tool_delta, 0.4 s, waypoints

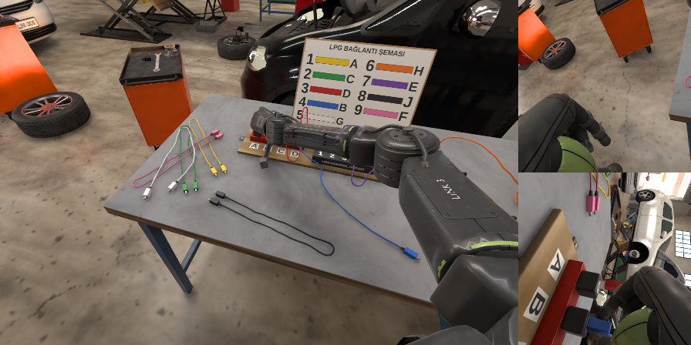R 40 476 692, 41 56 71, -85 -5 53, 6, tips 16 32 124, 16 61 126, 7 45 63, -10 43 56, -22 42 51. L -513 341 257, 15 99 7, 45 0 -89, 12, tips 15 -28 124, 15 -65 125, 6 -44 74, -10 -40 66, -21 -39 60. Base. Head -16 45. Camera 1376, 0 71 70, 100 0 0

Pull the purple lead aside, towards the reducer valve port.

R498501495500501500505t500495499i499505499m499498509r500498506l501498507 L501500500500500500501i500500500m500500500r500500499l501500499 B500500500 E503500
